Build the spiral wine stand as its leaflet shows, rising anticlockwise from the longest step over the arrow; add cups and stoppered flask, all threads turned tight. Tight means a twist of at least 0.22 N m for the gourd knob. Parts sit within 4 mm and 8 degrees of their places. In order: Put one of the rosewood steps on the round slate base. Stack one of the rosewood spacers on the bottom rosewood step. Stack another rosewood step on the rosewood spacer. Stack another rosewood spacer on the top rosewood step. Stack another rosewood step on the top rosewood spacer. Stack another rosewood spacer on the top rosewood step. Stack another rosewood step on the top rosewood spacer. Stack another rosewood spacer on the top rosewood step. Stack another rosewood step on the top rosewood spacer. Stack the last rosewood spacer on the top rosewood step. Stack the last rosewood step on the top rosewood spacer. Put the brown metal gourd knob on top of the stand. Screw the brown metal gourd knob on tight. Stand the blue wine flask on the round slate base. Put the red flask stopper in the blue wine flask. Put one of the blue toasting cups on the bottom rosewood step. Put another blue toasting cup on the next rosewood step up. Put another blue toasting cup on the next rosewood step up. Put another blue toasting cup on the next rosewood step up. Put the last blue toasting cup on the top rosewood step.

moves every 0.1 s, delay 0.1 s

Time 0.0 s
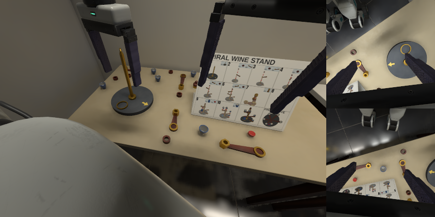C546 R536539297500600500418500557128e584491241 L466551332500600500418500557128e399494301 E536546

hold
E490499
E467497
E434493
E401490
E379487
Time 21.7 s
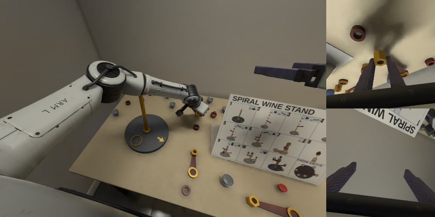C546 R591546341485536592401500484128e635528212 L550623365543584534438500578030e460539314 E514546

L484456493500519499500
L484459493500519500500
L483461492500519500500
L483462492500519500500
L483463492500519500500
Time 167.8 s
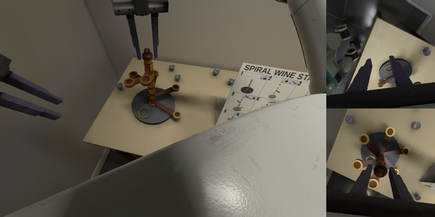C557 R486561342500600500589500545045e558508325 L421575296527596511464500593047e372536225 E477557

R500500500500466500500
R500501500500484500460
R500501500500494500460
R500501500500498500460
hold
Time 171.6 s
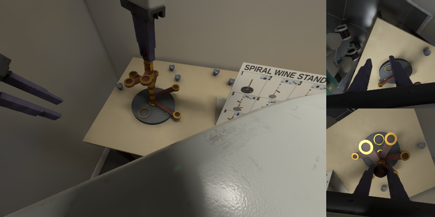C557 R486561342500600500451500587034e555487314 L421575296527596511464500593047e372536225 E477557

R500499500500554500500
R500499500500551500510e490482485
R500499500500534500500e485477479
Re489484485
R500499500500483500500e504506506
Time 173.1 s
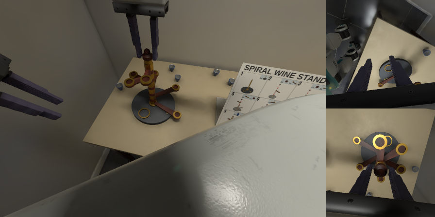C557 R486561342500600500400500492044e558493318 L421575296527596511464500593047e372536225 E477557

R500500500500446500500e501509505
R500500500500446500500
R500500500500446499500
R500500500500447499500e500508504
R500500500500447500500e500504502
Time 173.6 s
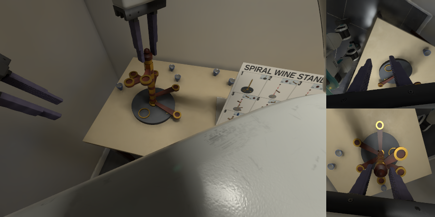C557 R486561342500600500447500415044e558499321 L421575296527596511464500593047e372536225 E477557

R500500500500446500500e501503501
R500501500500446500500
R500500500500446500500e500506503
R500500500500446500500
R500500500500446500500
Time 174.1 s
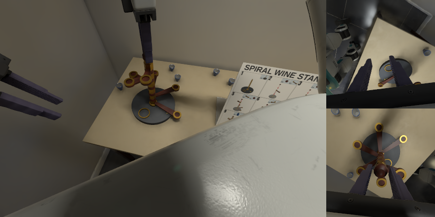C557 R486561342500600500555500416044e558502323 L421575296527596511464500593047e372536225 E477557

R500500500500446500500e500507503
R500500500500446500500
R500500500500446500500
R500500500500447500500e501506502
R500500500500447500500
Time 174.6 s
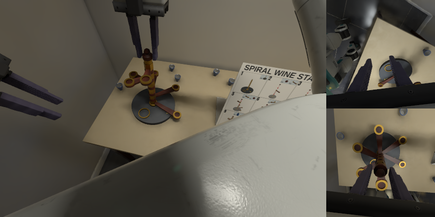C557 R486561342500600500600500494044e558506324 L421575296527596511464500593047e372536225 E477557

R500500500500446500500e501504501
R500501500500449501500
R500500500500466501500
R500500500500484500460
R500500500500494500460
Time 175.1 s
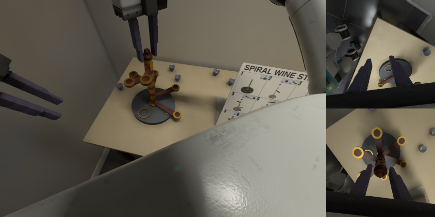C557 R486561342500600500572500569044e558509325 L421575296527596511464500593047e372536225 E477557

R500501500500499500460
R500501500500501500465
L500500500
hold
hold
hold
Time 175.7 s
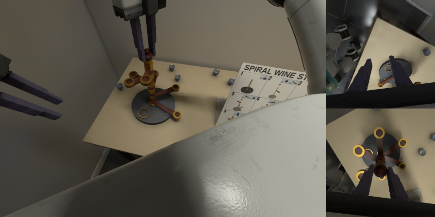C557 R486561342500600500571500571035e558509325 L421575296527596511464500593047e372536225 E477557

hold
R500501500500523500500
R500501500500546500500e501494498
R500501500500553500500
R500501500500554500500e500494498
R500501500500554500500
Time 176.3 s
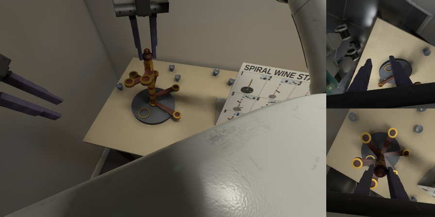C557 R486561342500600500600500503035e558507325 L421575296527596511464500593047e372536225 E477557

R500501500500554500500e500492497
R500501500500554500500
R500501500500554500500e500490496
R500501500500554500500
R500501500500554500500
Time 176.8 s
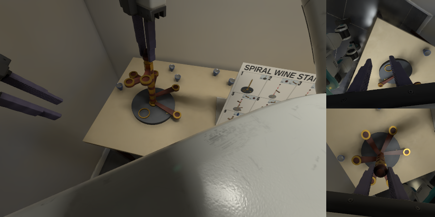C557 R486562342500600500553500415035e558502323 L421575296527596511464500593047e372536225 E477557

R500501500500554500500e499492496
R500501500500554500500
R500501501500554500500e499491496
R500501501500554500500
R500501501500554500500e499491495
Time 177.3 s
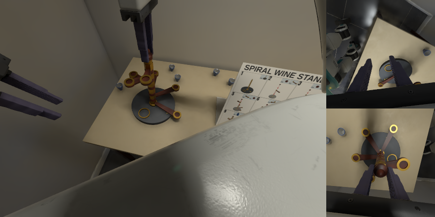C557 R486562342500600500455500411035e558498321 L421575296527596511464500593047e372536225 E477557

R500501501500554500500
R500501501500554500500e500490494
R500501501500554500500
R500501501500554500500
R500500501500554500500e498489493
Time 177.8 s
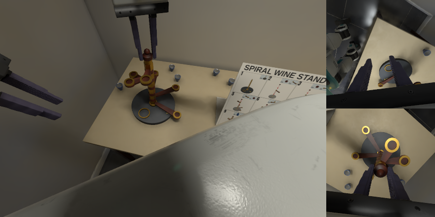C557 R486562342500600500400500494035e557493318 L421575296527596511464500593047e372536225 E477557

R500500501500554500500
R500500501500554500500e497488492
R500500501500554500500
R500500501500554500500e499495496
R500500501500554500500
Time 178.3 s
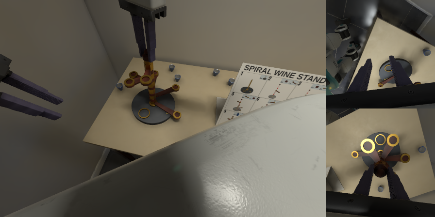C557 R486562342500600500452500588035e555487314 L421575296527596511464500593047e372536225 E477557

R500500501500554500500
R500500501500554500500
R500500500500551499510e488480482
R500500500500534499500e483476477
Re488485484
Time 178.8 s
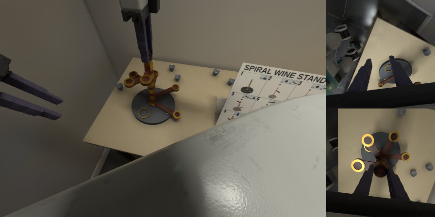C557 R486562342500600500530500595035e551479307 L421575296527596511464500593047e372536225 E477557

R500500500500484500500e504505505
R500500500500460500500e515520519
R501501501501450500500e515524522
R500500501501448500500
R500499500500448500500
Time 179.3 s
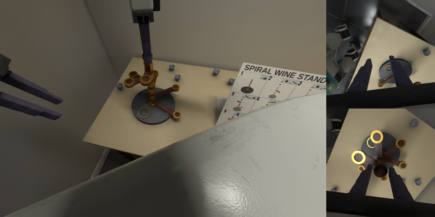C557 R486562342500600500464500593045e556487314 L421575296527596511464500593047e372536225 E477557

R500500500500448500500e503511508
R500501500500448500500
R500500500500448499500
R500500500500448500500e501509506
R500500500500448500500
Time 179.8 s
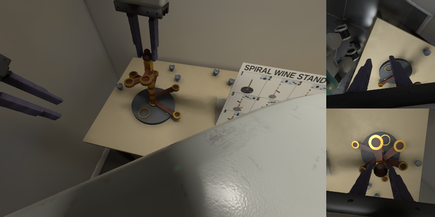C557 R486562342500600500402500520045e558493318 L421575296527596511464500593047e372536225 E477557

R500500500500448500500
R500501500500449499500e500509505
R500501500500449499500
R500500500500448500500e501508504
R500500500500448500500
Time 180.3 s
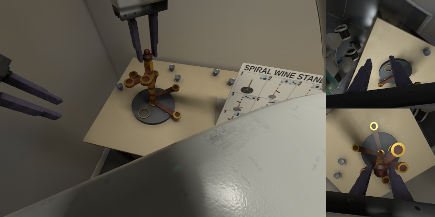C557 R486562342500600500437500422045e558499321 L421575296527596511464500593047e372536225 E477557

R500500500500448500500e500504502
R500500500500448500500
R500499500500448500500e500505502
R500500500500448500500
R500500500500451500500e500506503
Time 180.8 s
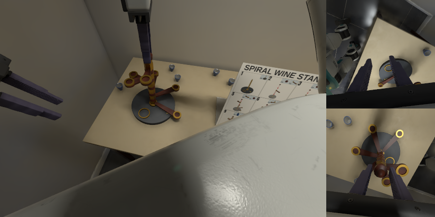C557 R486561342500600500522500402045e558502323 L421575296527596511464500593047e372536225 E477557

R500501500500467500500
R500501500500484500460
R500501500500495500460
R500501500500499500460
hold
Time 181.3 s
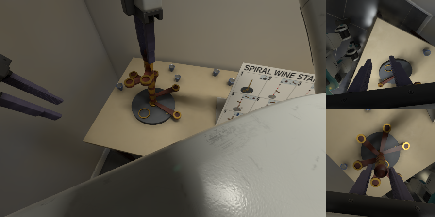C557 R486562342500600500552500415035e558504323 L421575296527596511464500593047e372536225 E477557

R500500500501500500464
hold
hold
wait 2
R500500500500521500500
R500500500500543500500e500493497
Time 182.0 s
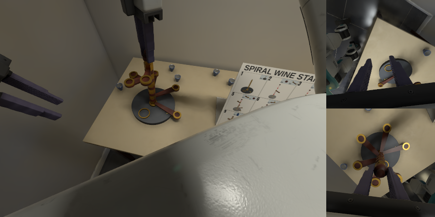C557 R486562342500600500532500405035e558503323 L421575296527596511464500593047e372536225 E477557

R500500500500549500500
R500500500500549500500e500492496
R500500501500550500500
R500500501500550500500e499491495
R500500501500549500500
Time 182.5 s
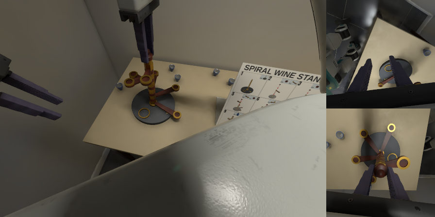C557 R486562342500600500442500419035e558498321 L421575296527596511464500593047e372536225 E477557

R500500501500549500500
R500500501500550500500e499490495
R500500501500550500500
R500500501500550500500
R500500501500550500500e497490494
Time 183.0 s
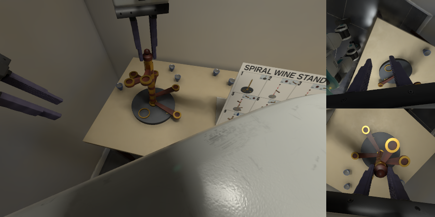C557 R486562342500600500400500491035e558494319 L421575296527596511464500593047e372536225 E477557

R500500501500550500500
R500500501500550500500
R500500501500550500500e496488492
R500500501500550500500
R500500501500551500500
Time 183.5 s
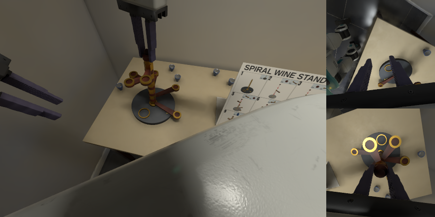C557 R486562342500600500441500581035e556488315 L421575296527596511464500593047e372536225 E477557

R500500500500548500500e495489492
R500499500500533500500
R500499500500517500500
R500499501500508500500
hold
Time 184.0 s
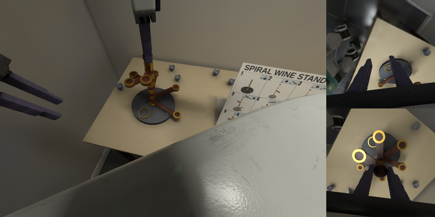C557 R486562342500600500478500597035e555485312 L421575296527596511464500593047e372536225 E477557

hold
R500499501500516500500
R500499501500528500500
R499499500500521500500
hold
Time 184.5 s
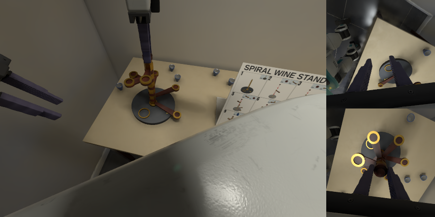C557 R486562342500600500502500600035e554484312 L421575296527596511464500593047e372536225 E477557

hold
R500499501501502500514
R500498501
hold
hold
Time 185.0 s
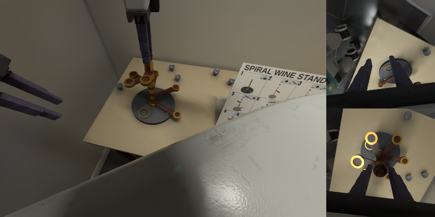C557 R486561342500600500505500600049e554484311 L421575296527596511464500593047e372536225 E477557

R500501499
hold
hold
hold
R515496499
R530492500e526493494
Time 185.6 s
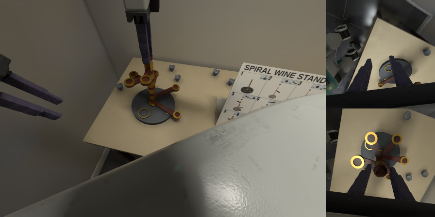C557 R489561342500600500505500600049e557483311 L421575296528596511464500593047e373536225 E477557

R543493503499500499500e533494493
R549497506499501497500e538504498
R550502510500501496500e539512502
R551507512500501496492e537515503
R551509513499501495500e534519504
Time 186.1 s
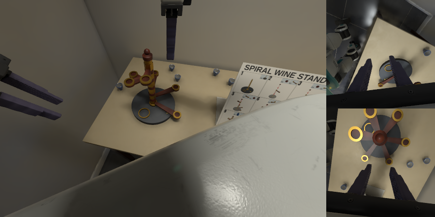C557 R512560345504600500506499600049e577486310 L421575296528596511464500593047e372536225 E477557

R550510514499501494500e530521504
R549512515499502494500e528522503
R549513515500502495500e527522501
R549513516500501495500e524519498
R549513516500501494500e521521499
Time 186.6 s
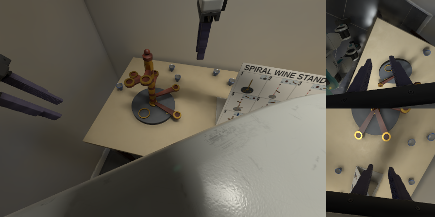C557 R539566354512599499509500600041e594498311 L421575296528596511464500593047e372536225 E477557

R548513516500501494500
R548513515499502495500
R549513513499502494500
R550512512500501494500e517517495
R550513511500501495500e518518494
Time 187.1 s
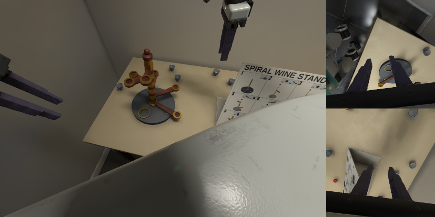C557 R566573362522598497512500599041e604508309 L421574296528596511464500593047e372536225 E477557

R551513509500502495500e516516493
R550513507500501494500e515518493
R550513505499501494500
R551512503499501494500
R551513502500501494500
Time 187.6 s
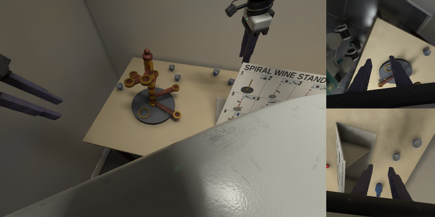C557 R594581366531595495514501599041e613517304 L421575296528596511464500593047e372536225 E477557

R551513500500502495500
R551512498500502495500
R550512496499501495500
R550513495499501494500e511516489
R551513496500501494500
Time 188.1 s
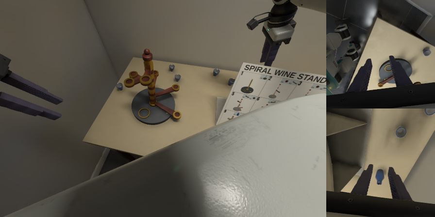C557 R623588365539592493517501599041e619525298 L421575296528596511464500593047e372536225 E477557

R551512496500501495500
R550512496499501495500
R550513495499501494500
R550513495499501494500
R549515496500502495500
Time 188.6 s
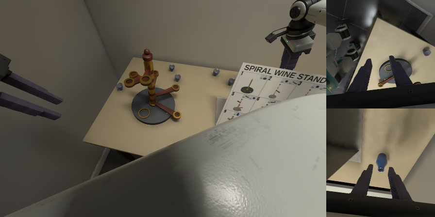C557 R651595363548587490519501598041e622529295 L421575296528596511464500593047e372536225 E477557

R545517497500501496500
R539517497500501496500
R525517498500500497500
R511516500500500498500
R504510501
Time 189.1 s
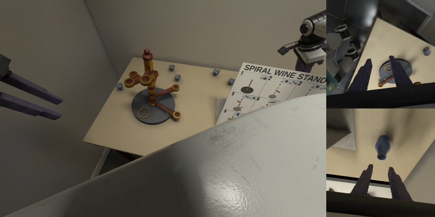C557 R671605361553584488522500598041e620531298 L421575296527596511464500593047e372536225 E477557

hold
hold
hold
R500508500
R500515500
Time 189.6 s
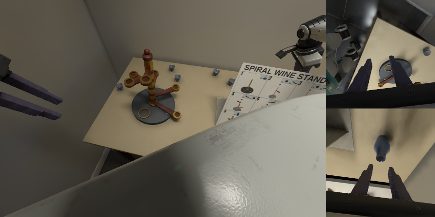C557 R672607361554584488522500598041e620532299 L421575296527596511464500593047e372536225 E477557

R500518500e498508503 Le501500500
R500517501e497508503
R501515500e498506503 Le501500500
R500511500
R500506500
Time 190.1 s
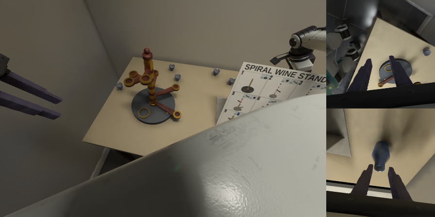C557 R672615361554583488522500598041e618534301 L421574296527596511464500593047e372535225 E477557

hold
hold
R499500500500500500460
hold
hold
hold
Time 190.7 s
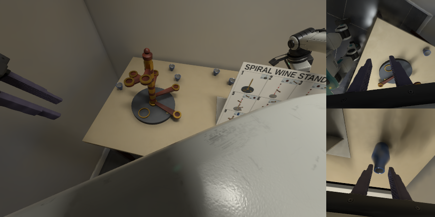C557 R672616361554583488522500598039e618535301 L421574296527596511464500593047e372535225 E477557

hold
hold
hold
hold
R500486500500500500505
R497470501500499500500
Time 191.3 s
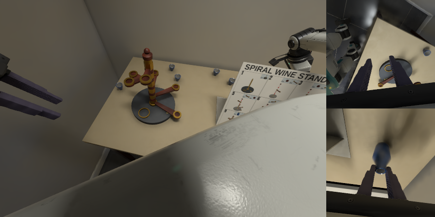C557 R672611361554584488521500598027e618534300 L421574296527596511464500593047e372535225 E477557

R488463503500498501500
R477463507500496500500
R467468511500495499500
R459473514500494499500
R455479515499493500500
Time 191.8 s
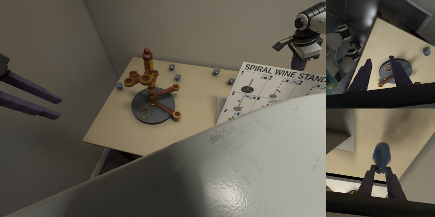C557 R655594367555583494511499599027e622531296 L421574296527596511464500593047e372535225 E477557

R453483516499492501500
R452486516500492501500
R451487516500492500500
R451488516500492500500e487491516
R450489516500492500500e485490517
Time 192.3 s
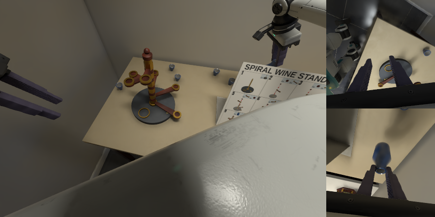C557 R628587376555583503496500600027e616528302 L421575296527596511464500593047e372536225 E477557

R450489515500492500500e484490516
R450490512500492500500e483491516
R450489509500491501500
R449490505499491501500
R448492500500491500500
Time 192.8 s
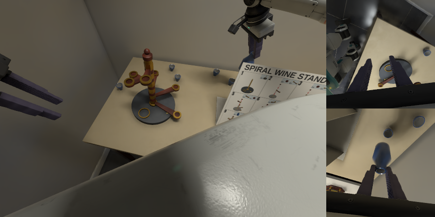C557 R600581380554584511479500598027e607523310 L421574296527596511464500593047e372536225 E477557

R449493495500491500500
R450494490500491501500e488492508
R451495485499491500500
R452496480500491500500
R454499476500492500500
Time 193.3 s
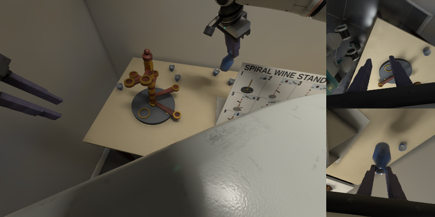C557 R572579372551583522462499593027e601520315 L421575296527596511464500593047e372536225 E477557

R456499473499492501500e487493507
R457499471499492501500e484484506
R457500470500492500500e479477506
R457500469499492500500e477480507
R457500470499492501500e473482507
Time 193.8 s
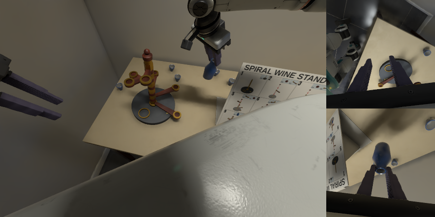C557 R551578357548583528449500586027e591512319 L421575296527596511464500593047e372536225 E477557

R457500470499492501500e470482507
R458500470499492500500e466484507
R458500471500493500500e463480504
R465500476500494501500e467483501
R474500481499495501500
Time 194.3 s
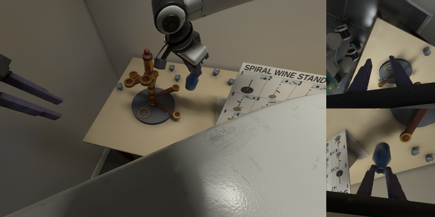C557 R527578340543583535437500577027e572502321 L421575296527596511464500593047e373536225 E477557

R486500490
R495500497500499500500
hold
hold
B499500500
B491500500
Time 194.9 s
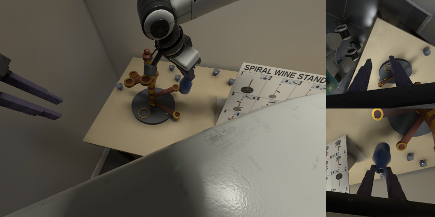C557 R525579338542584536435500576027e568501322 L421575296527596511464500593047e372536225 E477557

B476500500
B461500500
B452500499
B450500499
B455500500
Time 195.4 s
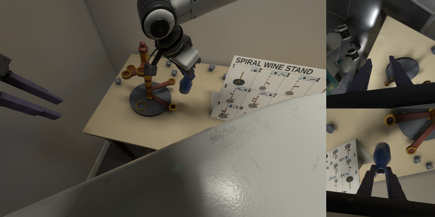C557 R525578339542583536435500576027e569502319 L421575296528596511464500593047e373536222 E477557

R500500501 B466500500
B483500500
hold
hold
hold
